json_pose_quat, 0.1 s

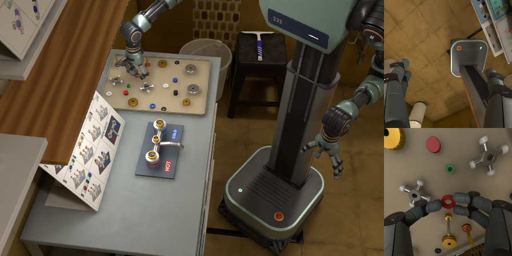R 324 -602 891, 0 -1 -100, -3 -100 1, 16, tips 0 -18 129, 12 15 130, -12 16 131. L 242 248 922, -1 -2 -100, -7 -100 2, 126, tips 0 75 145, 12 -74 147, -12 -74 147. Base. Camera 1268 532 2244, -49 -43 -76, -65 76 -1
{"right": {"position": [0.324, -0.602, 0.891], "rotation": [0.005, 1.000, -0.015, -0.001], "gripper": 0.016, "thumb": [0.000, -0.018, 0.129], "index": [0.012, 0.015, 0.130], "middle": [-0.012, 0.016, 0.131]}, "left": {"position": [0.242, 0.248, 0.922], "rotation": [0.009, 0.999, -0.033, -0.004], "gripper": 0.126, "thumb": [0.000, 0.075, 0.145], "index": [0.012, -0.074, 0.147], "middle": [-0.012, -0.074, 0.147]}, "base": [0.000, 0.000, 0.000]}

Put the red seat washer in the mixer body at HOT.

{"right": {"position": [0.358, -0.560, 0.901], "rotation": [0.002, 1.000, 0.002, 0.002], "gripper": 0.001, "thumb": [0.000, -0.013, 0.127], "index": [0.012, 0.012, 0.129], "middle": [-0.012, 0.011, 0.129]}}
